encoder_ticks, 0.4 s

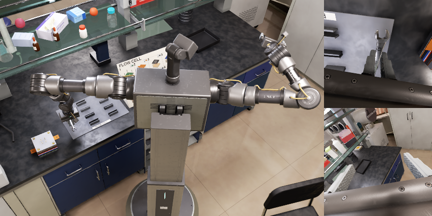R joints 61 113 -19 139 -62 -16 -28, 404 -540 644, 93 -22 -29, -28 -94 -18, 110. L joints 34 95 -92 109 -28 -16 126, 208 604 78, 7 5 -100, -49 87 1, 13. Torso joints 925. Base. Camera -1045 56 1710, 65 -1 -76, 3 -100 3
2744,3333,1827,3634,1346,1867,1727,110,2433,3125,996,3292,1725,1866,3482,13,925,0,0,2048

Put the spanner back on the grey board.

2749,3334,1822,3634,1347,1867,1725,110,2417,3075,984,3251,1757,1854,3557,0,925,0,0,2048
